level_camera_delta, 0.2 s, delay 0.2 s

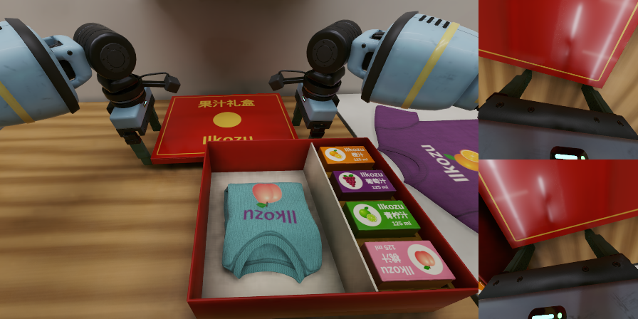R 151 319 425, -5 99 12, -6 -13 99, 98. L -203 318 400, 5 99 14, 6 13 -99, 98. Base. Head -3 43. Camera 350, 0 68 73, 100 0 0

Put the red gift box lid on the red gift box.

R498503506498500503512 L500504507498500497512 B500500500
